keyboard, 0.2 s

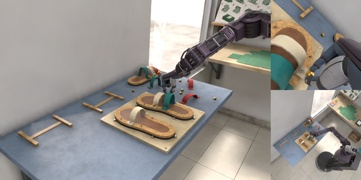R 148 455 914, 0 100 1, -80 -1 61, 3, tips 13 27 105, 13 48 106, 6 37 57, -8 34 51, -18 33 46. Base. Camera 513, 1 44 90, 100 -2 0

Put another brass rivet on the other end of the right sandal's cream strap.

> a6 f1 s1 x3
